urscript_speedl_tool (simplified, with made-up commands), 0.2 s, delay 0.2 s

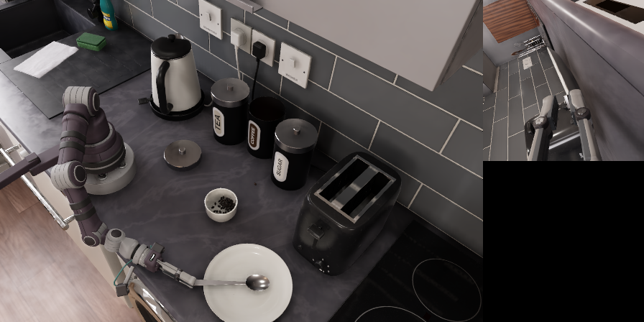R -98 838 391, 90 19 -40, -13 97 18, 14. Camera 1780, 2 75 67, 100 -2 0

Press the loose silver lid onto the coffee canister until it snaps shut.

speedl(in_tool([0.004, 0.002, -0.032, -0.05, 0.00, 0.02]), a=5)
rq_move(213)
